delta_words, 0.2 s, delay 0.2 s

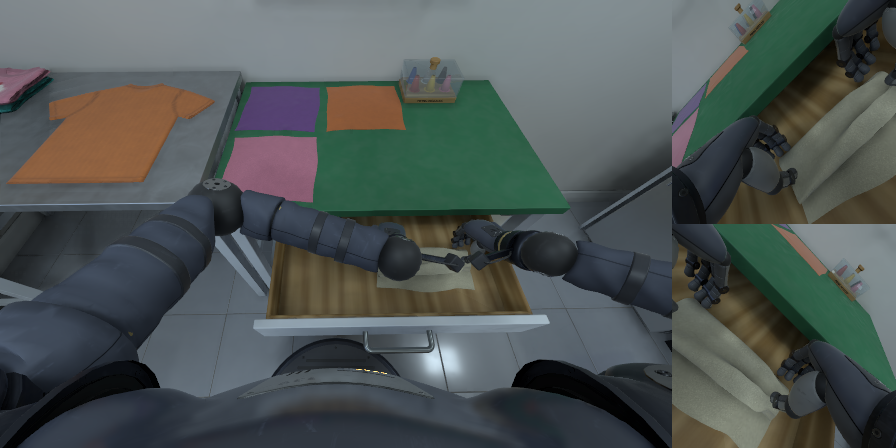R 316 569 284, 0 100 1, -19 -1 98, 25, tips 15 26 124, 21 66 126, 4 66 125, -12 66 122, -28 69 109. L 133 570 278, 0 100 1, -16 1 -99, 26, tips 15 -26 124, 21 -67 125, 4 -67 125, -12 -67 121, -27 -69 109. Base. Head 0 57. Camera 1264, 0 84 54, 100 0 0

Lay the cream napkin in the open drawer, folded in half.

R left 2 down 10 away 11 close 14t501512497i500493498m500497499r500495500l500494500 L right 5 down 10 away 15 tipaway 0 close 11t501489497i500505499m500503499r500500500l500500500 B500500500
